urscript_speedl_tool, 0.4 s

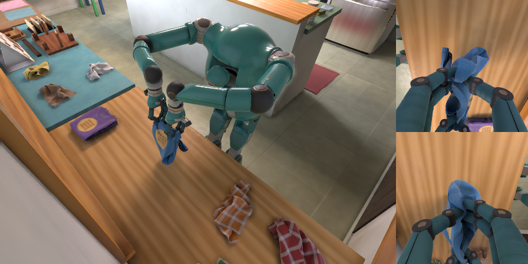R -183 776 773, -1 100 -10, 68 8 73, 0, tips 0 -6 142, 12 8 144, -12 7 144. L -104 776 686, -9 100 -1, -70 -7 -71, 1, tips 0 8 142, 12 -11 145, -12 -10 145. Base. Camera 1761, 0 74 67, 100 0 0

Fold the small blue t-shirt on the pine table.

speedl(in_tool([0.005, -0.093, -0.073, 0.06, 0.02, 0.03]), a=5) # right
rq_move(255) # right
set_thumb([0.000, 0.000, 0.000]) # right
set_index([0.000, 0.000, 0.000]) # right
set_middle([0.000, 0.000, 0.000]) # right
speedl(in_tool([-0.010, 0.092, -0.072, -0.07, 0.00, 0.02]), a=5) # left
rq_move(255) # left
set_thumb([0.000, 0.000, 0.000]) # left
set_index([0.000, 0.000, 0.000]) # left
set_middle([0.000, 0.000, 0.000]) # left
set_base([0.000, 0.000, 0.000])
